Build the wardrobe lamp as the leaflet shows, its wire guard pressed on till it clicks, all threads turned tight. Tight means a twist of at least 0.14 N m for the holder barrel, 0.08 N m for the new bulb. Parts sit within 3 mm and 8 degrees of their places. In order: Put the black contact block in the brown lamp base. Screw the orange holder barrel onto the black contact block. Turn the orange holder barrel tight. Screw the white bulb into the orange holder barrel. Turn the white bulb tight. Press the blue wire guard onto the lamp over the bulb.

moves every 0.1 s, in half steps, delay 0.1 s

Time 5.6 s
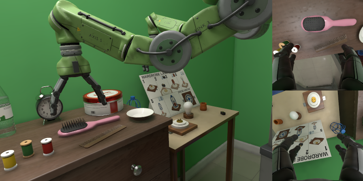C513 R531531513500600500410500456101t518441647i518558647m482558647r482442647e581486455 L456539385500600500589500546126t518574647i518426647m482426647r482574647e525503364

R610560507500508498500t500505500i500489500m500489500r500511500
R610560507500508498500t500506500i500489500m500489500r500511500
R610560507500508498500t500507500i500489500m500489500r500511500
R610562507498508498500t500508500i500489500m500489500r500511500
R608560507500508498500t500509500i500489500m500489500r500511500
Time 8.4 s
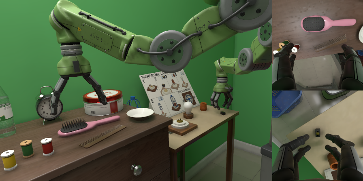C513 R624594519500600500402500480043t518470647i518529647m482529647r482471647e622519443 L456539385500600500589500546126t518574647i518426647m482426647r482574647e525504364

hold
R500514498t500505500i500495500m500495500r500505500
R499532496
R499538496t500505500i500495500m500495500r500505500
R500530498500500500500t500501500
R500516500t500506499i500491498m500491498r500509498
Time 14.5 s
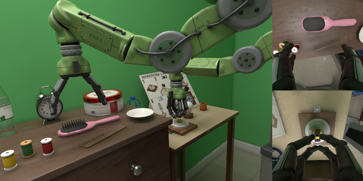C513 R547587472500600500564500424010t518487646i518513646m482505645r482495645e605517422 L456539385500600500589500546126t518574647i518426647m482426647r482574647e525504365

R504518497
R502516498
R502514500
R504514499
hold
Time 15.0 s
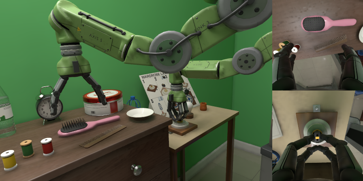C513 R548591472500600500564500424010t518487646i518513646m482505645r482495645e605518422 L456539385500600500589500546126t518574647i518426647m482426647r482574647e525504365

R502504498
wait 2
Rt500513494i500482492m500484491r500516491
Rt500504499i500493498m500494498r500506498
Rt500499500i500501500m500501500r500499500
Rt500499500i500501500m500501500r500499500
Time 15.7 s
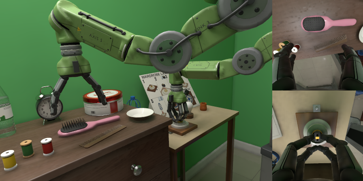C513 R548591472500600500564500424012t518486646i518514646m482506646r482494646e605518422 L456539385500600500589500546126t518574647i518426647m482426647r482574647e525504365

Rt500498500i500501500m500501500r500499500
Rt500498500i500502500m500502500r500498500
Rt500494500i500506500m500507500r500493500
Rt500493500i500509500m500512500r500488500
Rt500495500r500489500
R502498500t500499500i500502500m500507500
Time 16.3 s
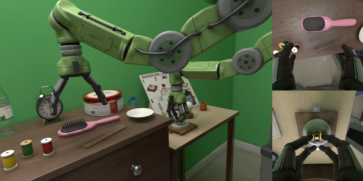C513 R548592472500600500564500424027t518478646i518521646m482515646r482485646e605518422 L456539385500600500589500546126t518574647i518426647m482426647r482574647e525504365

R502494500t500499500i500502500m500506500r500494500
R502476500t500494500i500507500m500510500r500490500
R505456503500498500500t500493500m500510500r500490500
R517434516500496500500
R532424533500492500500
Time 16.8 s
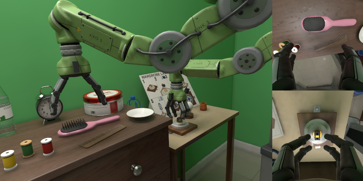C513 R548586473500600500565500424041t518471646i518528646m482528646r482472646e606516422 L456539385500600500589500546126t518574647i518426647m482426647r482574647e525504365

R552434561500490500500
R567450580500488500500
R577468591500488498500
R578480595500488498500
R580490597500486498500
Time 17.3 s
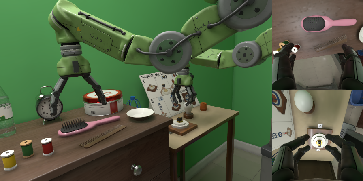C513 R563572490500600500572500431043t518470646i518529646m482530646r482470646e608511429 L456539385500600500589500546126t518574647i518426647m482426647r482574647e525504365

R580494597502486500500
R580498595502486500500
R580502593502486500500
R580506595502484498500
R580510595502486500500
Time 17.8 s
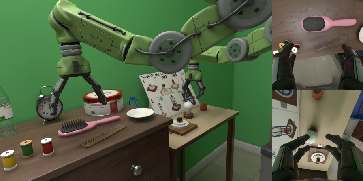C513 R583572515500600499580500440043t518470646i518529646m482530646r482470646e610507445 L456539385500600500589500546126t518574647i518426647m482426647r482574647e525504364

R578520595502486500500e515474579
R575532589502488500500e517472580
R565548575504490499500
R550560559504492499500
R529558532
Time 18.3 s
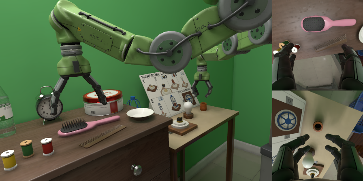C513 R602581537500600499586499449043t518470646i518529646m482530646r482470646e614501464 L456539385500600500589500546126t518574647i518426647m482426647r482574647e525504364

R512544512504498499500
R502526500
R498508498
hold
R499500496500500500500
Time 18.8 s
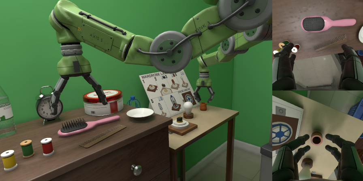C513 R604588540500600500587500451043t518470646i518529646m482530646r482470646e614502467 L456539385500600500589500546126t518574647i518426647m482426647r482574647e525504364

R500500498
hold
hold
hold
hold
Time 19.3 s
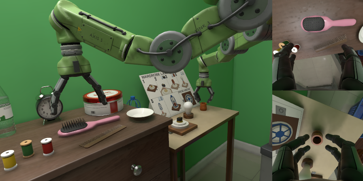C513 R604589540500600500587500451043t518470646i518529646m482530646r482470646e614502467 L456539385500600500589500546126t518574647i518426647m482426647r482574647e525504364

hold
hold
R499498496
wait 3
R498514498
R498532498t500506499i500492499m500492499r500508499
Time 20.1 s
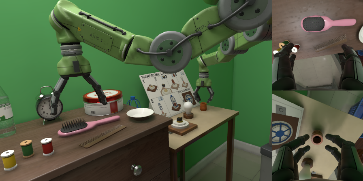C513 R604590540500600500587500451043t518470646i518529646m482530646r482470646e614502467 L456539385500600500589500546126t518574647i518426647m482426647r482574647e525504364

R498538498t500502500i500499500m500499500r500501500
R500530498t500504499i500495499m500495499r500505499
R500516498t500499501i500501501m500501501r500499501
Ri500501501r500500501
Rm500501501
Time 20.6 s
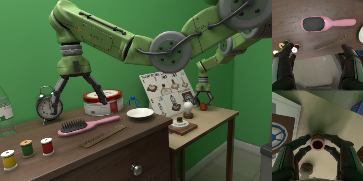C513 R603596540500600500587500451037t518473647i518526646m482527646r482473646e613503470 L456539385500600500589500546126t518574647i518426647m482426647r482574647e525504364

Rt500503500i500498500m500498500r500502500
Rt500506500i500495500m500495500r500505500
Rm500495500
Rt500505500i500495500m500495500r500505500
Rt500506500i500495500m500495500r500505500
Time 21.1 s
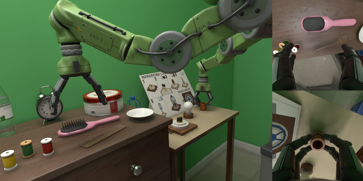C513 R603596540500600500587500451026t518479647i518522646m482522647r482478646e613503470 L456539385500600500589500546126t518574647i518426647m482426647r482574647e525504364

Rt500505500i500495500m500495500r500505500
Rt500506500i500495500m500495500r500505500
Rt500501500i500498500m500499500r500505500
Rt500502499i500498499m500498499r500502499
Rt500510496i500486495m500486495r500513495
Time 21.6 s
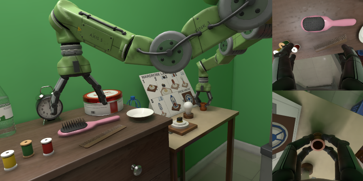C513 R603596540500600500587500451019t519483647i518519647m482519647r482483647e613503470 L456539385500600500589500546126t518574647i518426647m482426647r482574647e525504364

Rt500518492i500475489m500474489r500523489
Ri500477490m500476490
hold
hold
R499476494500494500500t499514494
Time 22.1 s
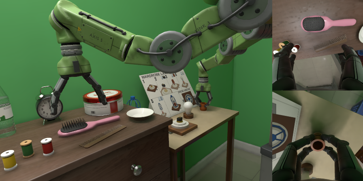C513 R603596540500600500587500451014t519486646i518517646m482517646r482484646e613503470 L456539385500600500589500546126t518574647i518426647m482426647r482574647e525504364

R494454487500486500500
R477438459500470500500t499515493i500476489m500476489r500523489
R462436427500454500500t499518492i500473487m500473487r500526487
R456442400500438500500t499520490i500470484m500470484r500529485
R458450387498428500500i500469483m500469483r500531484
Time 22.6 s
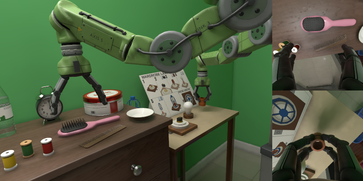C513 R597582528500600501598500480014t519487646i518516646m482517646r482484646e612506452 L456539385500600500589500546126t518574647i518426647m482426647r482574647e525504364

R457458381498420498500t499520490
R453462382498414498500
R442466388496412499500
R429468396496410501500
R413472409496412501500
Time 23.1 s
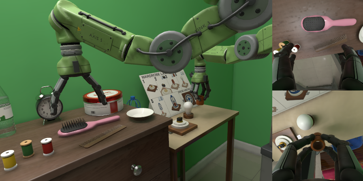C513 R583573499500600501586499551014t519487646i518516646m482517646r482484646e613506428 L456539385500600500589500546126t518574647i518426647m482426647r482574647e525504365

R402476418498414500500
R393484426498418500500
R395496428498422500500
R406516430498432500500
R427536435498444500500
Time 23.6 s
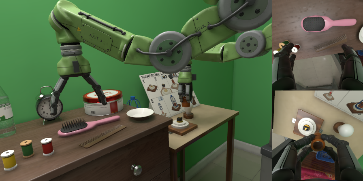C513 R557571481501600501533499594014t519487646i518516646m482517646r482484646e608504423 L456539385500600500589500546126t518574647i518426647m482426647r482574647e524504365

R457546456498464502500
R482546478498478502500
R497530492
hold
Rt499517492i501472485m501472485r501527486
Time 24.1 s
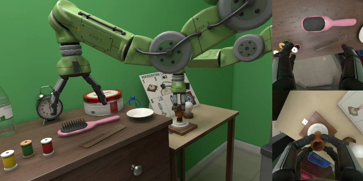C513 R551579475500600500515500599014t519487646i518516646m482517646r482484646e606507422 L456539385500600500589500546126t518574647i518426647m482426647r482574647e525504365

Rt499513495i501477490m501477489r501522490
Rm501477489r501522490
Rm501477489r501522490
Rm501477489r501522490
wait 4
R504500501
hold
hold
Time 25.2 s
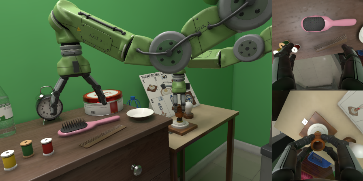C513 R551579475500600500515500599014t519486646i518516646m482517646r482484646e606507422 L456539385500600500589500546126t518574647i518426647m482426647r482574647e525504365

hold
R504502499
R504506501
R504514501
R502518500
R502522498i501477489m501477489r501522490
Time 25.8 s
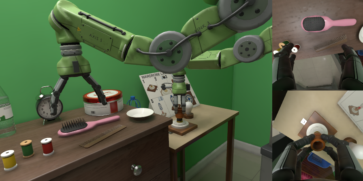C513 R551582476500600500515500599014t519486646i518516646m482517646r482484646e606508423 L456539385500600500589500546126t518574647i518426647m482426647r482574647e525504365

R504522497t499514494i501476489m501476488r501524489
R502518500t499513494i501477489m501477489r501522490
R502514500i501477489m501477489r501522490
Ri501477489m501477489r501522490
Rt498517493i501476489m501476489r501526488
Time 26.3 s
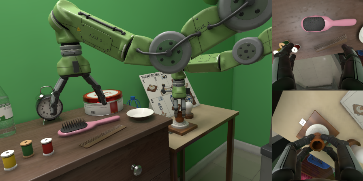C513 R551586475500600500515500599015t519485646i518516646m482516646r482483646e606509423 L456539385500600500589500546126t518574647i518426647m482426647r482574647e525504365

Rt498519491i501473486m501473487r501529485
Rt498521490i501470484m501471485r501532483
R504504499500506500500i501470484m501471485r501532483
R504504499500544502500i501470484m501471485r501531484
R504504499500584502500t499522489
R504504501500606502500
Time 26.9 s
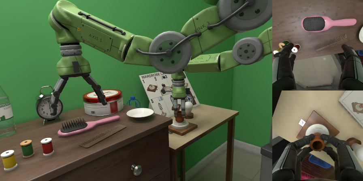C513 R551586475500600500534499594014t519486646i518516646m482516646r482483646e606510423 L456539385500600500589500546126t518574647i518426647m482426647r482574647e524504365

R504504501500612500500
R504504501500614502500
R504504501500612502500
R504504501500612502500
R504504501500612500500
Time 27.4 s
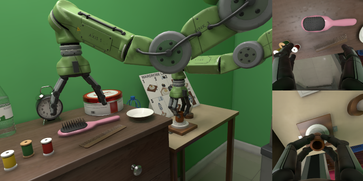C513 R551586475500600500597500525014t520486646i518516646m482516646r482483646e606513423 L456539385500600500589500546126t518574647i518426647m482426647r482574647e524504365

R504504501502612500500
R504504501502614500500
R506504501502612502500
R506504501502612502500
R506504501502612500500
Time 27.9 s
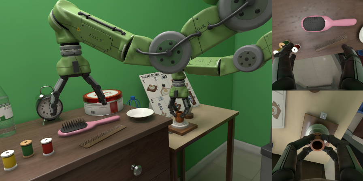C513 R551586475500600500575500433014t520486646i518516646m482516646r482483646e607517422 L455539385500600500589500546126t518574647i518426647m482426647r482574647e524504365

R506504501500614500500
R506502501500614500500
R506502501502612498500e500506500
R506502501502612498500
R506502501502612498500
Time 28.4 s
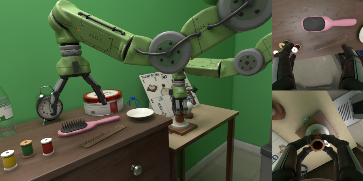C513 R551586475500600500486500401014t520486646i518516646m482516646r482484646e607519422 L455539385500600500589500546126t518574647i518426647m482426647r482574647e524504365

R506502501500612500500
R506502499500612498500
R506502499500614498500
R506502499500614498500
R506502499500612498500
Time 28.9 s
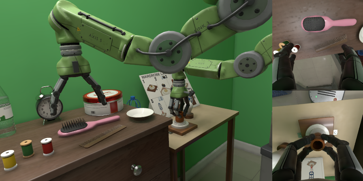C513 R551586475499600500409499458014t520486646i518516646m482516646r482484646e607522422 L455539385500600500589500546126t518574647i518426647m482426647r482574647e524504365

R506502499500612498500
R506502499500612498500
R506502499500612498500
R506502499498612498500
R506502499498614498500
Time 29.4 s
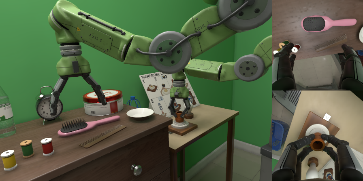C513 R551586475500600501414499551014t520486646i518516646m482516646r482484646e607525421 L455539385500600500589500546126t518574647i518426647m482426647r482574647e525504365

R506502499498614500500
R506502499498606500500t499516492i500476489m500477489r500524489e498502502
R504502499498568500500t500506498i500491497m500492497r500508497
R504502499498528500500t500499500i500501500m500501500r500499500
Rt500499500i500502500r500499500
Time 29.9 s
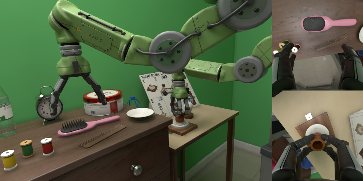C513 R551586475500600501476499597015t520485646i518516646m482516646r482484646e607525422 L456539385500600500589500546126t518574647i518426647m482426647r482574647e525504365

Rt500499500i500502500m500502500r500498500
Rt500498500i500502500m500502500r500498500
R504500499t499493500i500505500m500506500r500494500
Rt499490500i500508500m500508500r500493500
Rt498492500m500505501r500495500
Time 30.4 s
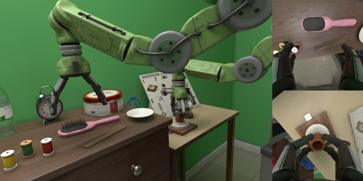C513 R551586475500600500477500597026t520479647i518522646m482521646r482479646e607526422 L455539385500600500589500546126t518574647i518426647m482426647r482574647e525504365

Rt499497500i500502500
hold
Rt500501500
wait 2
R502498500500456500500
R502498500500412500500
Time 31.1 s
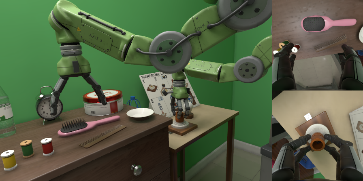C513 R551586475500600500475500597034t518475647i518525646m482525647r482475646e607525422 L456539385500600500589500546126t518574647i518426647m482426647r482574647e525504365

R502500500500392500500
R502500500500390500500
R502498500500390500500
R502498498500388500500
R502500498500388500500
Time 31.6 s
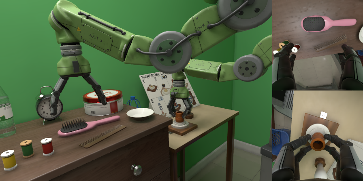C513 R551586475500600500407500536034t518475647i518525646m482525647r482475646e607524422 L456539385500600500589500546126t518574647i518426647m482426647r482574647e525504365

R502500500500390500500
R502498500500390500500
R502498500500390502500
R504500497500388502500
R504500499500388500500
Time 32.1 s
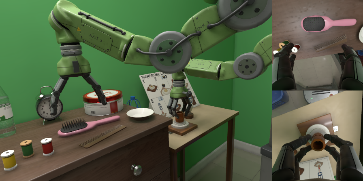C513 R551586475500600500419500442034t518475647i518525646m482525647r482475646e607522422 L456539385500600500589500546126t518574647i518426647m482426647r482574647e525504365

R502498500502390500500
R500498500502390500500
R502500498500390500500
R502498498500390500500
R502498500500390500500
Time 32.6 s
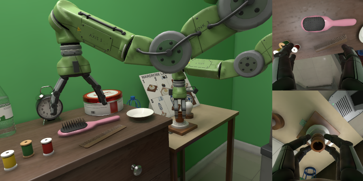C513 R551586475500600500503500400034t518475647i518525646m482525647r482475646e607520422 L456539385500600500589500546126t518574647i518426647m482426647r482574647e525504365

R502498500500388500500
R502500500500388500500
R504500497500390500500
R502498498500390502500
R502498500500388502500
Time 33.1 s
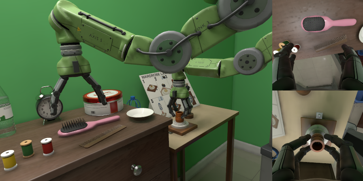C513 R552586475501600500585499447034t518475647i518525646m482525647r482475646e607518422 L456539385500600500589500546126t518574647i518426647m482426647r482574647e525504365

R502500500500388500500
R502500500500390500500
R502498500500390500500
R502498500500390500500
R502500498500388500500
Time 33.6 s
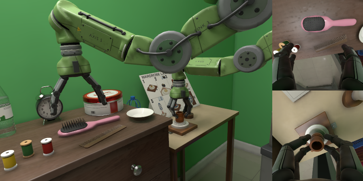C513 R552586475501600500591500542034t518475647i518525646m482525647r482475646e606515422 L456539385500600500589500546126t518574647i518426647m482426647r482574647e525504365

R502498498500388502500
R502498498500390502500
R502498500500398500500t500503500i500498500m500497500r500502500
R502500500500432500500t500505500i500495500m500494500r500504500
Rt500505500r500504500
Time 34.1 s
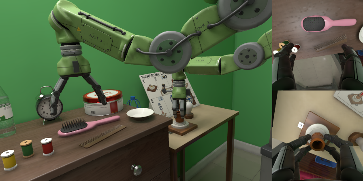C513 R551586475500600500520500598032t518476647i518524646m482524647r482476646e606513422 L456539385500600500589500546126t518574647i518426647m482426647r482574647e525504365

Rt500505500i500495500m500494500r500504500
Rt500500499i500495500m500494500r500504500
Rt500499500i500495500m500494500r500504500
Ri500501500m500494500r500504501
Rm500499499r500501500
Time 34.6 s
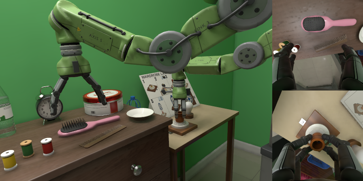C513 R551586475500600500515500599025t518478647i518519647m482515647r482482647e606513422 L456539385500600500589500546126t518574647i518426647m482426647r482574647e525504365

Rt500509497i500487496m500488495r500511496
Rt500516494i500477491m500479490r500521491
Rr500518492
Rt500515494i500477490m500478490r500520491
Rm500478489r500521490
Rt499515494i500476490m500477489r500522490
Rt499515494i500476489r500523489
R502498498500506500500t499516494i500475489m500476488r500524489
R502498498500542500500t499516493i500474488m500475487r500524488
R502498500500584500500i500473487r500525488
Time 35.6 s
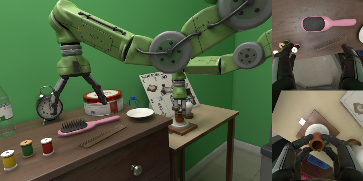C513 R552586475501600500520500598019t519482646i518517646m482513646r482484646e606513422 L456539385500600500589500546126t518574647i518426647m482426647r482574647e525504365

R502498500500606502500t499518492i500471485m500472485r500528486
R502498500500610502500t499520491i500469484m500470483r500530484
R500498500500612500500
R500498502500612500500
R500498502502610500500
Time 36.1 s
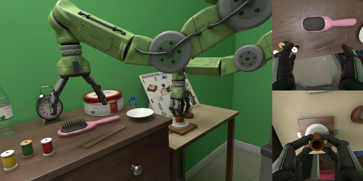C513 R551587475501600499591500542019t519482646i518517646m482513646r482484646e607516422 L456539385500600500589500546126t518574647i518426647m482426647r482574647e525504364

R502498502502610500500
R503498504502612500500
R503498504502612500500
R505498503502610500500
R505498503502610500500
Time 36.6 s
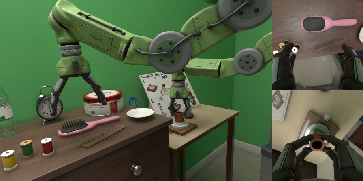C513 R551587475500600499586499448018t519482646i518517646m482513646r482484646e607519422 L455539385500600500589500546126t518574647i518426647m482426647r482574647e524504364

R505498505502612500500
R507498503502612500500
R507498503502612500500
R509498503500612498500
R509498503500610498500
